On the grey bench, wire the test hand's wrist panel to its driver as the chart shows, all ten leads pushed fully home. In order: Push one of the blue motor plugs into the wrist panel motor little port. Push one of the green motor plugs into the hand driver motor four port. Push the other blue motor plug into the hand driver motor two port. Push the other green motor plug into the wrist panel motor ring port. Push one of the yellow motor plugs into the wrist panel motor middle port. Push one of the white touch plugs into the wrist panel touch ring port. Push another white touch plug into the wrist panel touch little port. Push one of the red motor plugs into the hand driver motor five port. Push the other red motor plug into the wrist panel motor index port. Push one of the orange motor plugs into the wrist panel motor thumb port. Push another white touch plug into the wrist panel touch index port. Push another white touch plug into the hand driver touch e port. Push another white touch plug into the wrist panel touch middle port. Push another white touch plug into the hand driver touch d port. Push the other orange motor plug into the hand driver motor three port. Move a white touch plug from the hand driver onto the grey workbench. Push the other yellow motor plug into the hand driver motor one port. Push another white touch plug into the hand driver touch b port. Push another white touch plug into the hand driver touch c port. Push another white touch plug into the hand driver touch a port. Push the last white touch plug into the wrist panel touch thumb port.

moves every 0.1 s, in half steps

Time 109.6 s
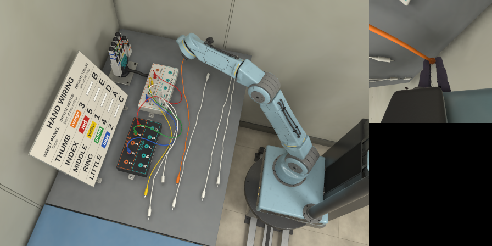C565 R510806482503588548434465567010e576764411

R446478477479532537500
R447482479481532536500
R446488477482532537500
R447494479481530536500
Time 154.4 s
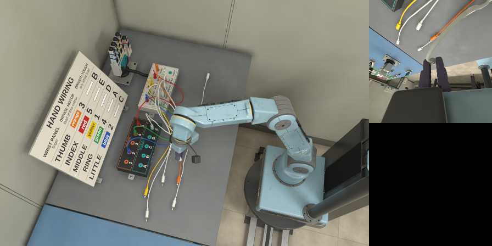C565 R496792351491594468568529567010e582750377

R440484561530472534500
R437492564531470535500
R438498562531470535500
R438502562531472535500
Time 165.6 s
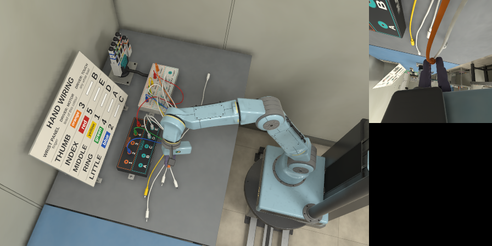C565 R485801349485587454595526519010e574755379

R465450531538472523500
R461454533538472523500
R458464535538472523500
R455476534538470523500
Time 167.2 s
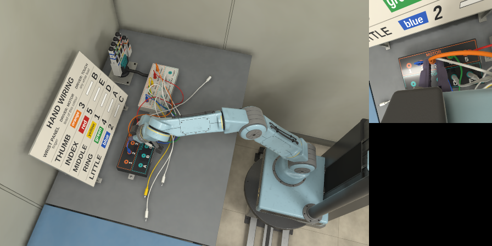C565 R449803376439577518529501596010e561765375

R499546498
R500524500
hold
hold
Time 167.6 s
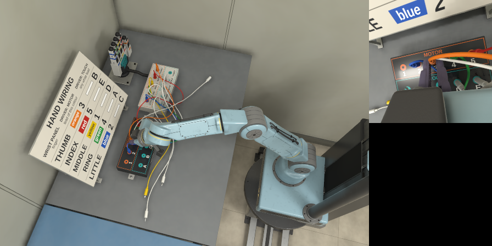C565 R449809376438577518528500596010e562764375

hold
hold
hold
hold
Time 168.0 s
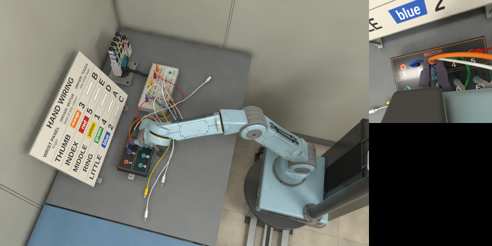C565 R449809376438577518528500596010e562764375

hold
hold
hold
hold
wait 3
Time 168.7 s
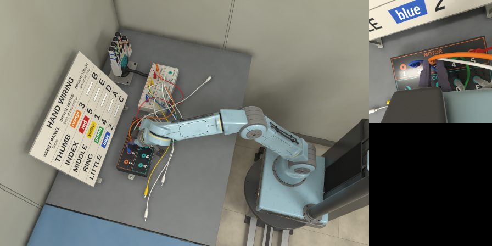C565 R449809376438577518528500596010e562764375

hold
hold
hold
hold
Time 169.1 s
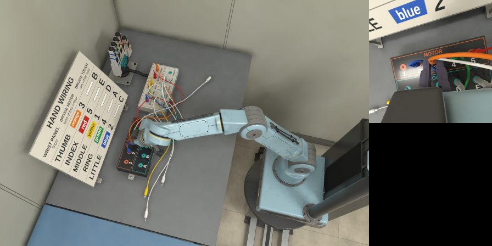C565 R449809376438577518528500596010e562764375

hold
hold
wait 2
R503502494
R504504486
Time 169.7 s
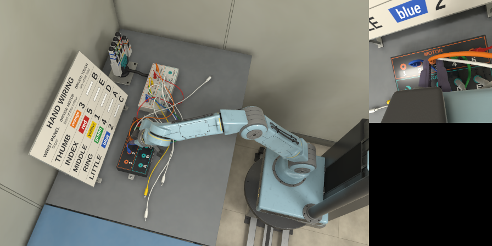C565 R449810375438577518528500596010e562764375

R504506482503500501500
R502508483
R502506487
hold
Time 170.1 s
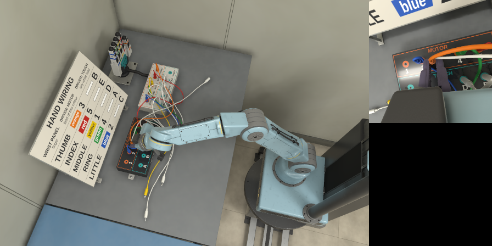C565 R449811372438576519528499596010e562764373

R500504504
R498504513
R495502521
R495500521
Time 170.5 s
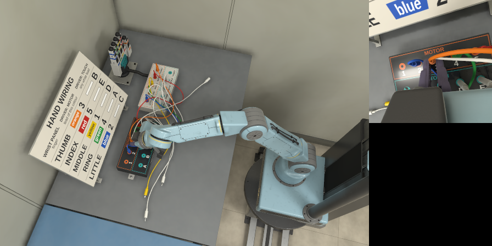C565 R449811375438576519528499596010e562764374

R495502523
R495500523
R498500513
R502500495
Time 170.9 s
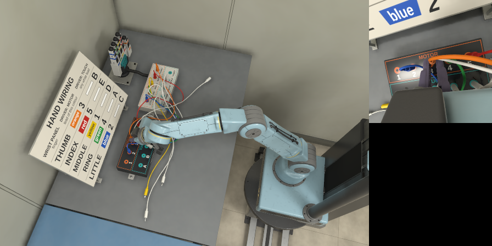C565 R448812378438576519528499596010e561765376

R503500485
R503500485
R501500490
hold
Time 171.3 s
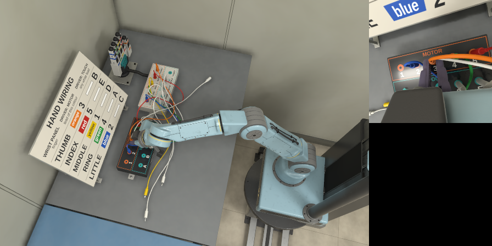C565 R449812376438576519528499596010e562764374

R500506500
R500512500
R498516501
R498520501
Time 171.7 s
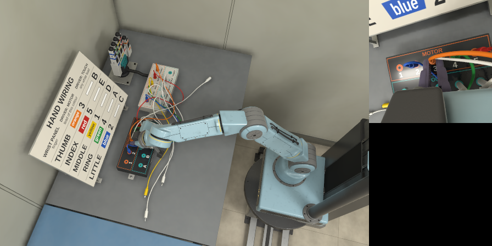C565 R449813376438576519528499596010e562764374

R496524502499500498500
R496528502
hold
R496522502
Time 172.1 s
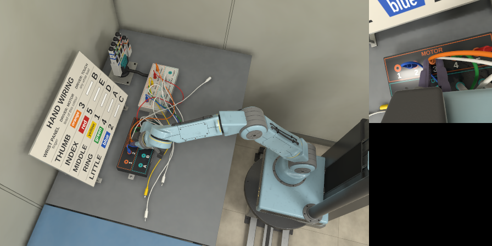C565 R449814376438576519528499596010e561764374

hold
hold
hold
hold
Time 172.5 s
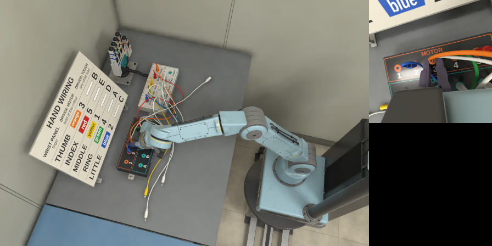C565 R449814376437576519528499596010e561764374

hold
hold
R498508501
R500500500
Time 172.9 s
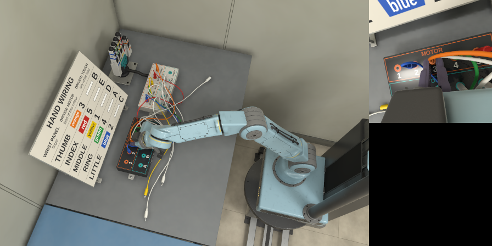C565 R449814376438576519528499596010e562764374

R500498500
hold
hold
hold
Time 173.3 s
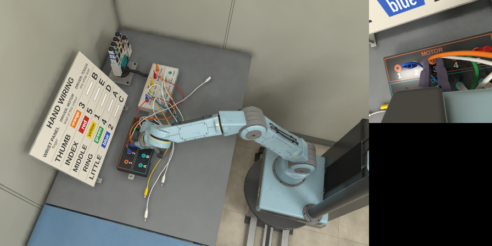C565 R449814376438577519528499596010e561765375

hold
hold
hold
R500498500500500500510
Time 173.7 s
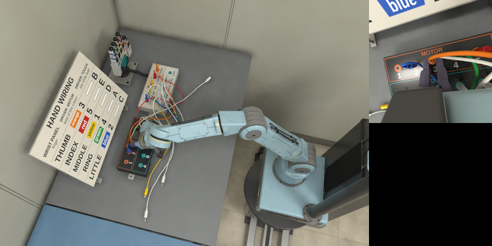C565 R449814376439577519528499596010e561765375

R500498500500500500509
hold
hold
hold
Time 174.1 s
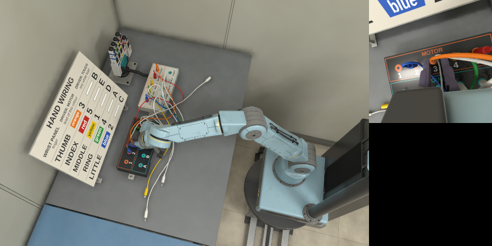C565 R449814376438577518528499596019e561765374

R501500497
R502496495
R510484492
R518470492
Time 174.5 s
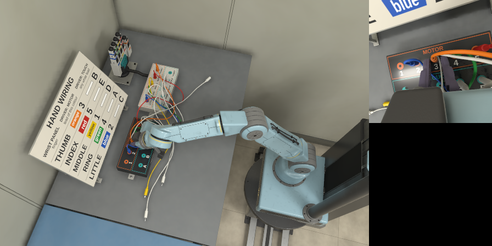C565 R450812375439577519528499596019e562764374

R525456491
R529448491
R534442491
R535440490
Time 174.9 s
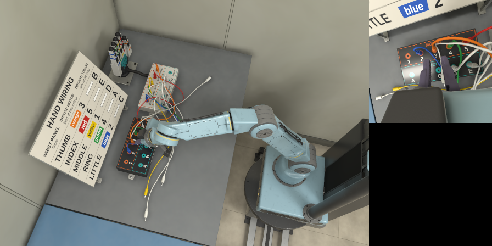C565 R456802373438577519528499596019e569758373

R529448491
R522460495
R511480499
hold
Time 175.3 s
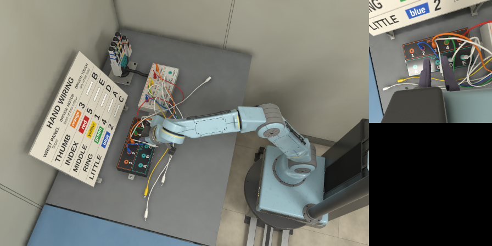C565 R461793371438577519528499596019e574755372

R500502500
hold
R500500500
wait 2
R509506500497498490500
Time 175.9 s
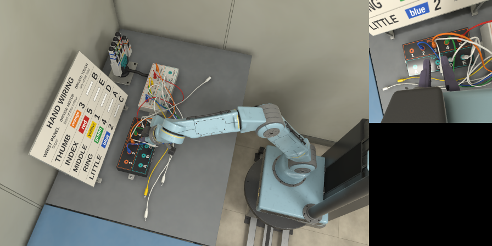C565 R461793371439577519528499596019e574755372

R520512498495496478500
R530520500492496465500
R534530499487496457500
R532542500486496455500
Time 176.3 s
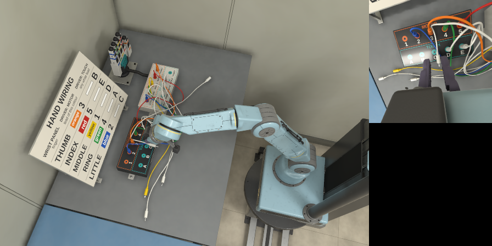C565 R466797371458590512525499597019e569758374

R524550503488496458500
R517548502491498466500
R511538503494498476500
R507520501498498488500
